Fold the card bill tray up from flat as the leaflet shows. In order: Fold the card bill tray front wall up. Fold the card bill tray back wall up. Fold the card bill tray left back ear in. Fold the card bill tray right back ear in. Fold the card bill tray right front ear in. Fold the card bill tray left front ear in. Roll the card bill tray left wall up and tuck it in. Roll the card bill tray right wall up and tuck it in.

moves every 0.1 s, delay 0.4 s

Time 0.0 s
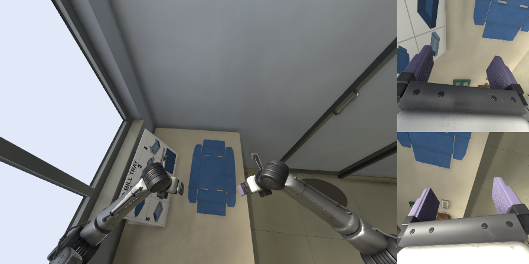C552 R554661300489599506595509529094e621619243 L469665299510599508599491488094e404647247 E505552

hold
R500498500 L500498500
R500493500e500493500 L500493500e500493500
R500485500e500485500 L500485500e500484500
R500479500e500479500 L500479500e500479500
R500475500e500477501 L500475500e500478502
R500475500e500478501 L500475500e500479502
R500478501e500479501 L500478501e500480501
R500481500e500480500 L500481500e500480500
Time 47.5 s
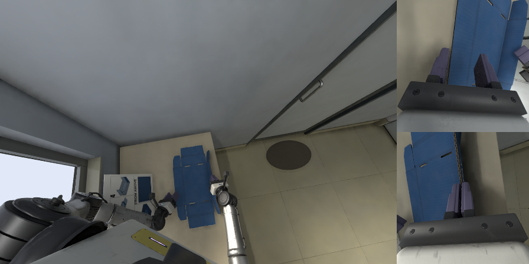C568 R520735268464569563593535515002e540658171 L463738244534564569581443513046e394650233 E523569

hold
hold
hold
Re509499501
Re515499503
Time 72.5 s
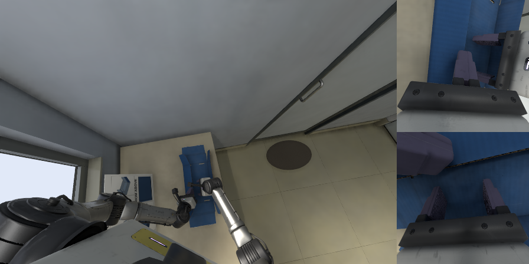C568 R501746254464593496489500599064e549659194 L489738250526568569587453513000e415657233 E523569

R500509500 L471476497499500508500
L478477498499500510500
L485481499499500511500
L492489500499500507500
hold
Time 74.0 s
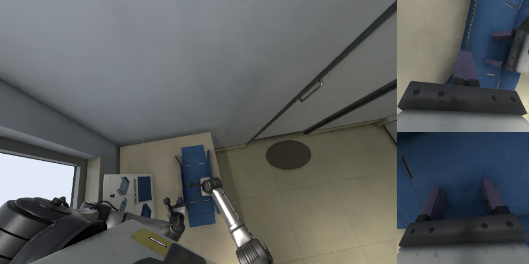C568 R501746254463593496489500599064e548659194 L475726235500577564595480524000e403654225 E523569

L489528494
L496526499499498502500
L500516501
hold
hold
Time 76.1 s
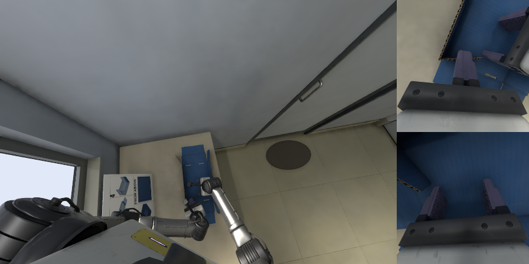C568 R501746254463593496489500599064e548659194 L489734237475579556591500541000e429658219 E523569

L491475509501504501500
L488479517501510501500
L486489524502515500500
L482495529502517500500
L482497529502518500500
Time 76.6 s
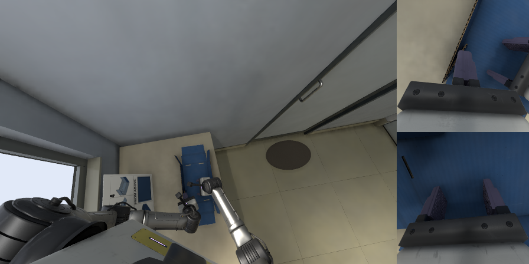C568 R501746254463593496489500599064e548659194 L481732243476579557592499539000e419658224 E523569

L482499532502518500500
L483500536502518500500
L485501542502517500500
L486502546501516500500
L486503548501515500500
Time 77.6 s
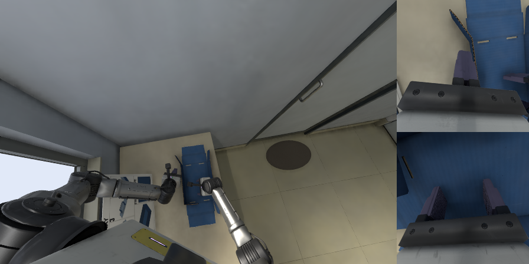C568 R501746254463593496489500599064e548659194 L464727279512575565598499482000e391646254 E523569

L500519499
hold
hold
hold
L513497509e509501509
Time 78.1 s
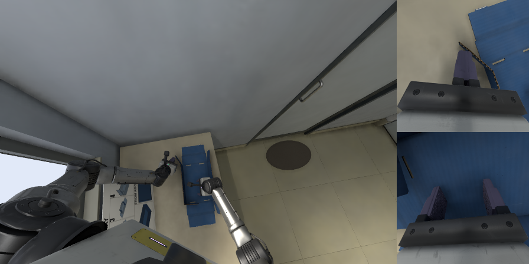C568 R501746254463593496489500599064e548659194 L459735294524574563593500464000e391644261 E523569

L526495517
L532494516
L527496509
L525497504
L524498499
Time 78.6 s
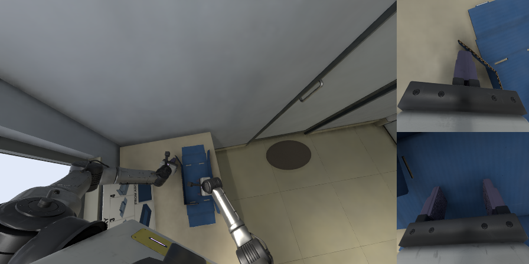C568 R501746254463593496489500599064e549659194 L461738295524574563593500463000e394644262 E523569

L525497489
L525497479
L516498469
L507498462
L497500463
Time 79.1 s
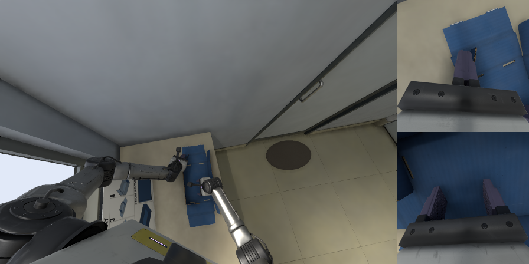C568 R501746254463593496489500599064e548659194 L476735300524574563593500464000e404648266 E523569

L489502470
L485504477
L486502479
L488488487
L486477495
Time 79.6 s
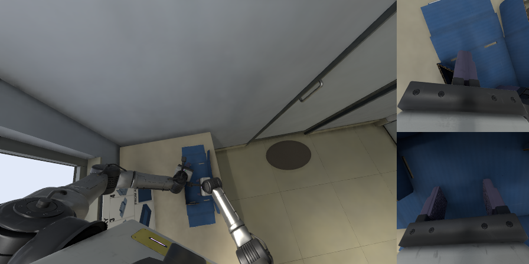C568 R501746254463593496489500599064e548659194 L483734285524574563593500464000e406651259 E523569

L473484497
L462498495
L470516497
L489527499500500500500e508504498
L507517501e515507500
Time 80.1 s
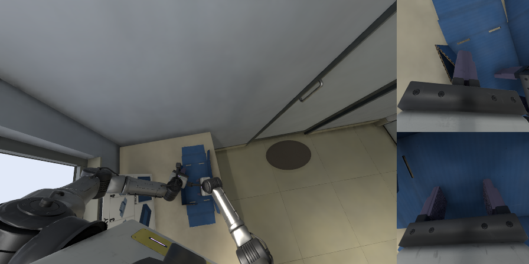C568 R501746254463593496488500599064e548659194 L476730277525574562593500464000e398649256 E523569

L514502503
L514497502
L511498502
L506499501
hold
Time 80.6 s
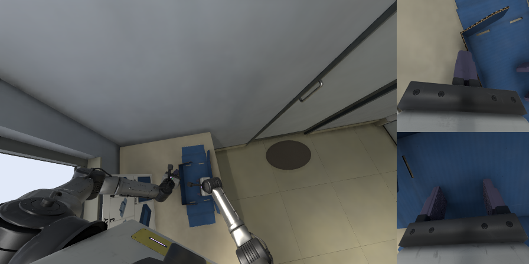C568 R501746254463593496488500599064e548659195 L467736276525574563593500464000e395647255 E523569

hold
L498488500
R500506498 L497477500500502500540
R502492498 L498478498498507502540
R504475499 L502484496497512504540
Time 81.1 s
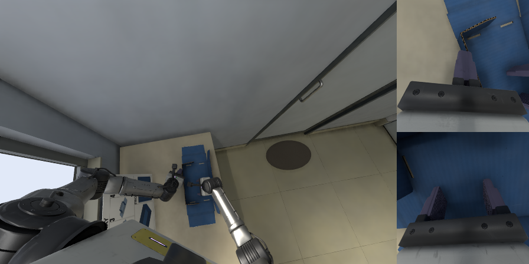C568 R501746254463593496488500599064e548659195 L472735277524574563593500464000e397649255 E523569

R506459501 L506490495496516505540
R507455503500502501460 L507496496496517505540
R512467510501508504460e516498490 L507500495496517504540
R518481517502513506460 L509501493496516504540
R521491521502516507460 L511501491496516505500
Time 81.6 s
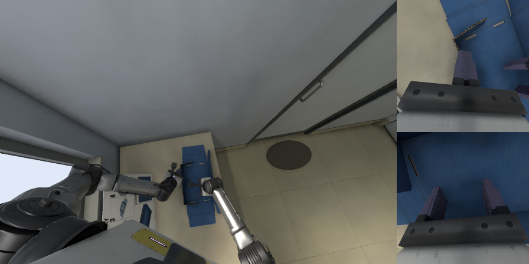C568 R502741254463593496488500599064e551659191 L471726276528576558589502455001e392644259 E523569

R520497521502516507460 L513501489496517505500
R519500520502516507460 L516502485496517505500
R519499521502516507500 L520502482496517505500
R519499523503516507500 L522502481496516504500
R517500527503516507500 L521503481496516505500
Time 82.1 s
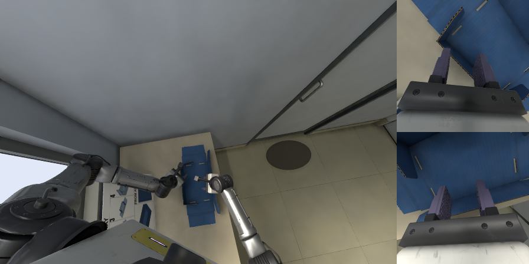C568 R509726260456590505506497600040e558658186 L476725272537583542570505429046e392641268 E523569

R512502536502516506500 L520503481496516505500
R509502545502516506500 L520504481496516505500
R506502551503515506500e490498536 L518509484496514504500
R505504550503514506500e490496540 L515515486496511503500
R505509547502513506500e488494543 L509522491498507502500
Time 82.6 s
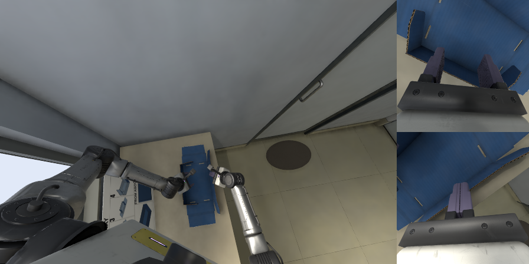C568 R519725273448583523536496593000e557658188 L486726263539589523544504410059e402642275 E523569

R503516540501512505500 L503526496499503501500
R501524524501508503500 L500526499
R501528508501504501500 L500522500
R501520500 L500513499
hold
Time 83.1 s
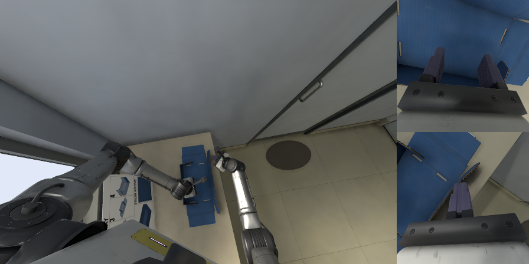C568 R523728299448575540560499580000e551656207 L495733255537592509522500403059e416645278 E523569

hold
hold
L499508500
R498500499 L499515501
R487498500 L500515500
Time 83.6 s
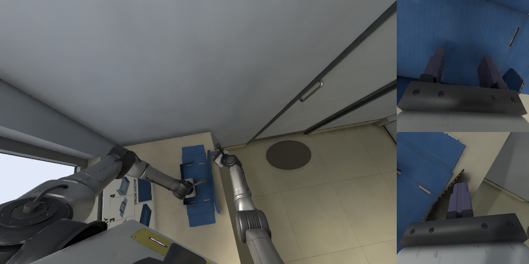C568 R523738305449573545566500575000e547653221 L495742255537593508522500402059e420647275 E523569

R475497500 L500512499
R468496500 L500509499
R468498498499500499500
R471498496
R476497492
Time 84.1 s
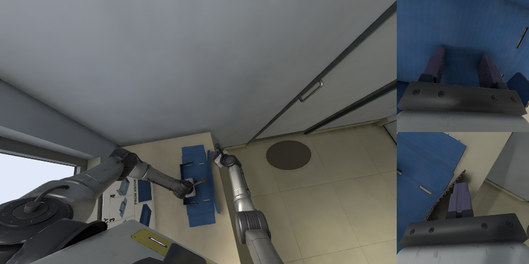C568 R522738305449573545566500575000e546653220 L495746255537593508522500402059e421648273 E523569

R481498483
R483498474
R489499462e500511459 L500509499
R502500457
R512501462
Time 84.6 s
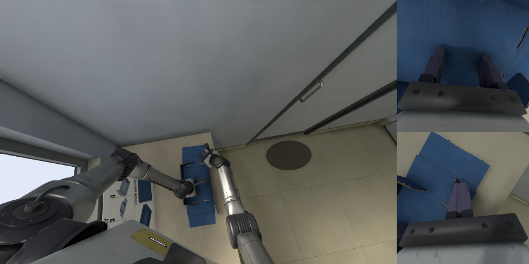C568 R506735304450574545567500575000e538654217 L495746255536593508522500402059e422649273 E523569

R518503471
R519504482
R518502487
R513486490500501500500
R510472488
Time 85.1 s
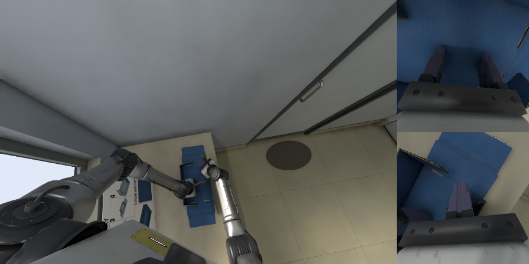C568 R504734288450573546567499575000e539659197 L495746255536593508522500402059e422648273 E523569

R518477477500503501500
R530489465501506501500e517496457
R531496456501506501500
R527499453501505501500
R521502451501505501500
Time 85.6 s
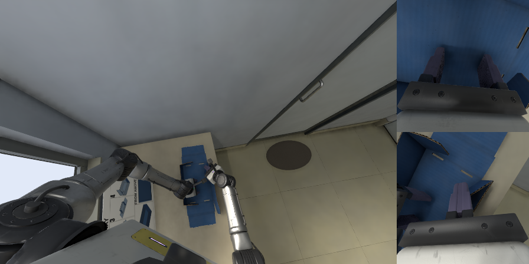C568 R511728281450573546567499574000e543659186 L495746255536593508522500402059e422649273 E523569

R517503448501504500500
R515502447501503500500
R515503448500503501500
R514508451500503501500e517483467
R512515457501503500500e518485476
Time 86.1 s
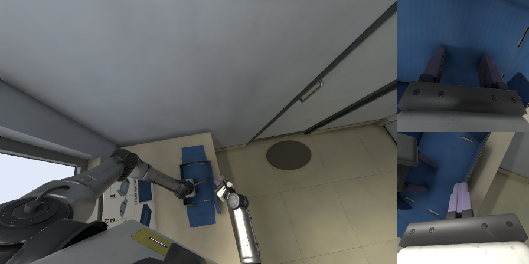C568 R525726259454572552574500567000e551656162 L495746255536593508522500402059e422649273 E523569

R508524473
R503529490500501500500
R501520499
hold
R501501498
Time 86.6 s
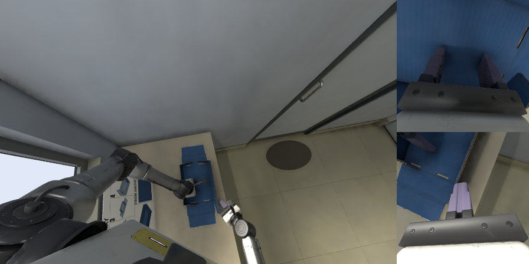C568 R533729232456571555578500563000e559646142 L495746255536593508522500402059e422648273 E523569

hold
R499500499
R489498496
R477496492
R471496490
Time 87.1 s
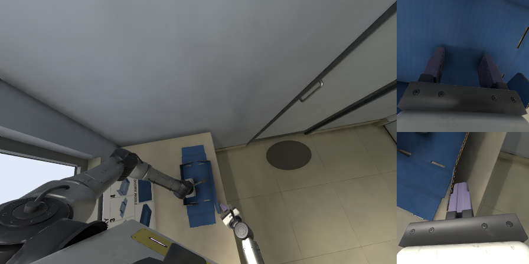C568 R533738230457571556579499562000e561648146 L495746255536593508522500402059e422649273 E523569

R469497491
R470497500
R471496511
R477497520
R484497524
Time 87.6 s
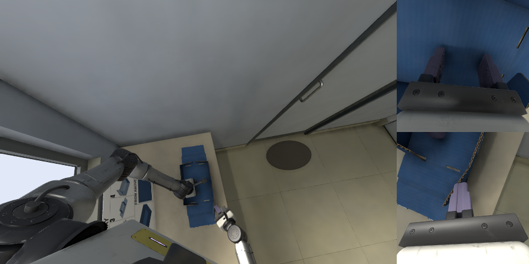C568 R523736227457571556579500562000e555647143 L495746255536593508522500402059e422649273 E523569

R495498528
R502499530
R510499526
R513500521
R513501515
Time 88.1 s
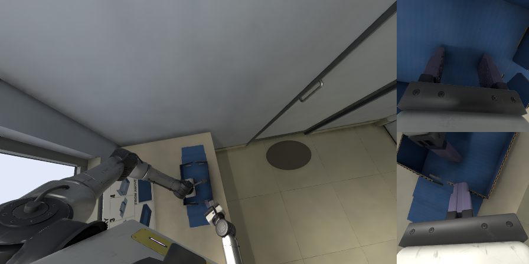C568 R511734235457571555579500562000e541650145 L495746255536593508522500402059e422648273 E523569

R511499510
R510488504
R512478502e506497490
R524484502
R536498504
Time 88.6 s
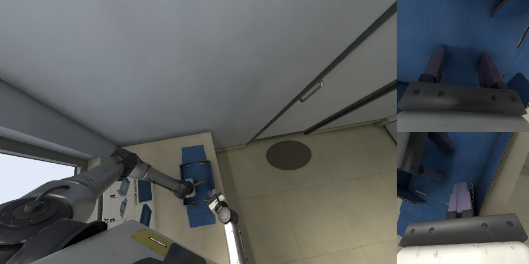C568 R516734247457571555579500562000e540654155 L495746255536593508522500402059e422649273 E523569

R528515503
R510527500
R493518498
R486502498
R481499497
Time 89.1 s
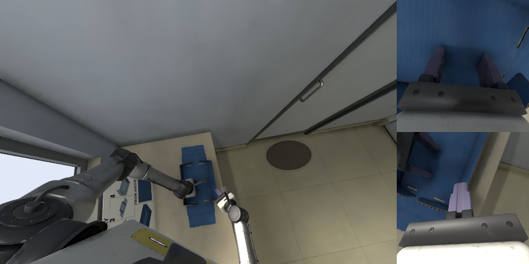C568 R528729249457571556579499562000e547653153 L495746255536593508522500402059e422648273 E523569

R484501497
R490503498
hold
hold
hold
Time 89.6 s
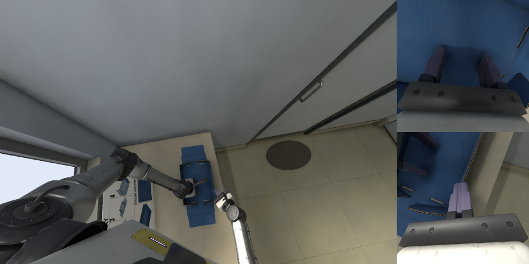C568 R524733249457571556579499562000e547654156 L495746255536593508522500402059e422648273 E523569

R501485496500498499500
R502471492501496498500 L501507500
R497475482503492496500 L501500500
R490487474505487494500 L501490499500501500477
R484495469506484493500 L499478494500502499500
R484498469506484493500e517489483 L497473490501502499500
